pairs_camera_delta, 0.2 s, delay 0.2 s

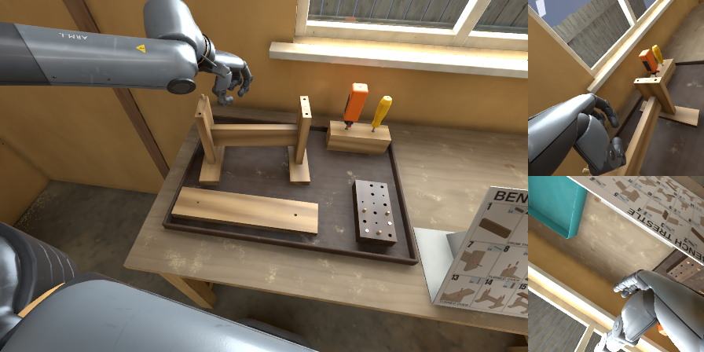R 570 -143 388, 26 -78 57, 0 59 81, 90, tips 17 -7 124, 28 99 125, 6 100 124, -17 101 121. L -71 -186 582, 2 56 83, -55 70 -46, 7, tips 18 -30 108, 25 -63 109, 6 -44 75, -13 -40 67. Base. Camera 1464, 0 -60 -80

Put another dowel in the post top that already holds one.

R: position x=+0 y=+0 z=+0 grip=+1 thumb thumb_x=+0 thumb_y=+0 thumb_z=+0 index index_x=+0 index_y=+0 index_z=+0 middle middle_x=+0 middle_y=+0 middle_z=+0 ring ring_x=+0 ring_y=+0 ring_z=+0 | L: position x=+95 y=+53 z=-13 rotation rx=-0.5 ry=+3.0 rz=+4.2 grip=+1 thumb thumb_x=+0 thumb_y=+0 thumb_z=+0 index index_x=+0 index_y=-1 index_z=+0 middle middle_x=+0 middle_y=+0 middle_z=+0 ring ring_x=+0 ring_y=+0 ring_z=+0
